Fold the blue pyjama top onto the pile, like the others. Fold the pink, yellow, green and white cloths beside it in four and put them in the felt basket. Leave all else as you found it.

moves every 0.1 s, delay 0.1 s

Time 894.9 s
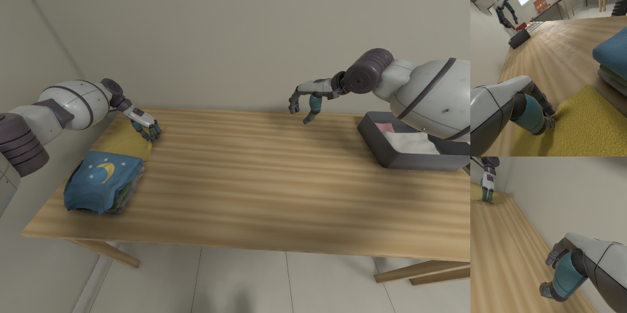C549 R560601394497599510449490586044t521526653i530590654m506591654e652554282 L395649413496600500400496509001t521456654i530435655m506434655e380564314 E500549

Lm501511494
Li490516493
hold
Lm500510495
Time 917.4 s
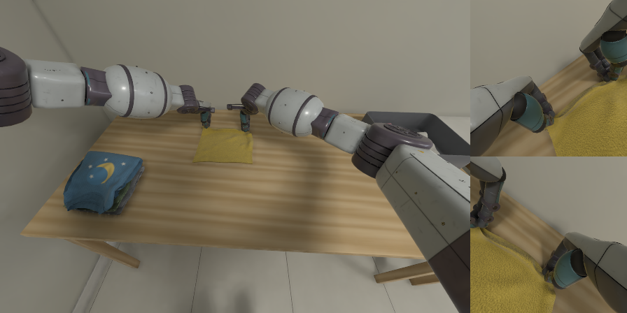C549 R510649431500600492495508600000t518552652i530560654m505558653e589578325 L462642431500600507486507401000t521449653i530437654m506437655e391535324 E500549

R501498499502500500500
R500496498503500500500t506526489
R499494497504500500500
R499493496504499500500e509496498
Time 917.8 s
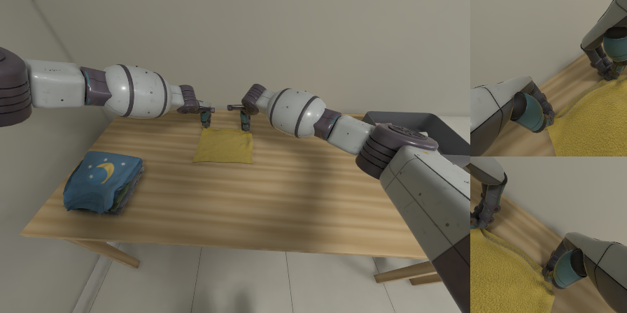C549 R510648431500600496495504600000t519552652i530561654m505558653e591578324 L462642431500600507486507401000t521449653i530437654m506437655e391535323 E500549

R500493496503500500500
R501493496503500500500
R500494495503500500500
R500494495503500500500
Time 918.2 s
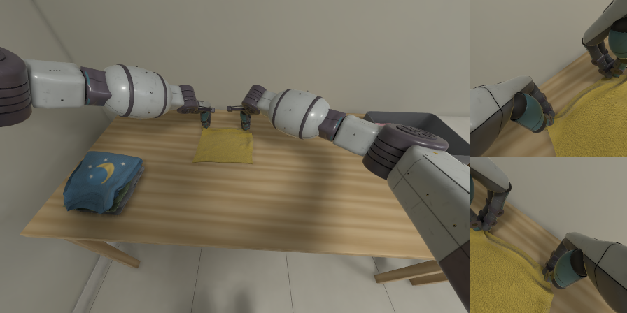C549 R510644429500600502495498600000t519552652i530561654m505558653e595577323 L462642431500600507486507401000t521449653i530437654m506437655e391535324 E500549

R500495495503500500500
R501497497
R500498498
Rt503505499i500499499m501504500
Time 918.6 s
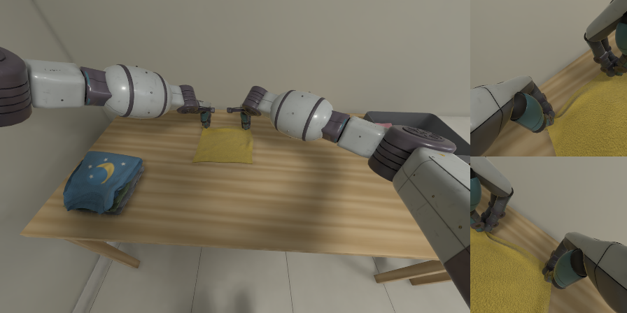C549 R510643428500600505495495600000t519552652i530561654m505558653e598577322 L462642431500600507486507401000t521449653i530437654m506437655e391535324 E500549

Rt503504499
Rt502503499i500500499m500504500
Rt502506497i500496498m500501500
Rt502503498i500497499
